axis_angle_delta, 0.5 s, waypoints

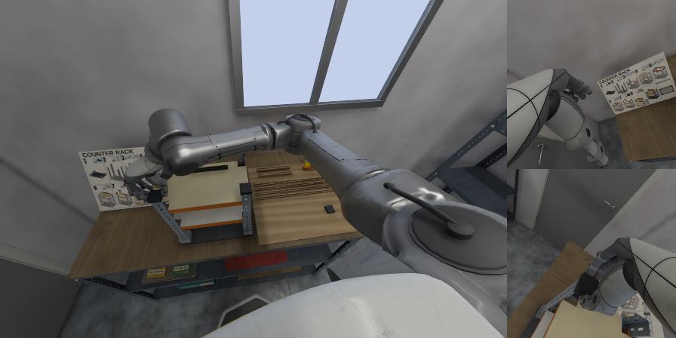R 506 130 1180, 2 2 -100, 27 96 2, 32, tips 15 27 134, 25 75 135, 7 76 135, -11 71 131. L 536 443 1433, 0 0 -100, -100 0 0, 104, tips 9 10 133, 25 -112 135, 7 -113 135, -11 -113 131. Base. Head -23 47. Camera 129 -28 1599, 63 -27 -73, -39 -92 0

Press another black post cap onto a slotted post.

right position: -0.1 0.0 -1.4; gripper: 1.7; thumb: 0.0 1.6 -0.4; index: -0.1 -0.8 -0.2; middle: -0.1 -0.7 -0.1; ring: 0.0 0.1 0.0
left position: 0.0 0.0 0.0
base: 0.0 0.0 0.0
head: -0.1 0.1
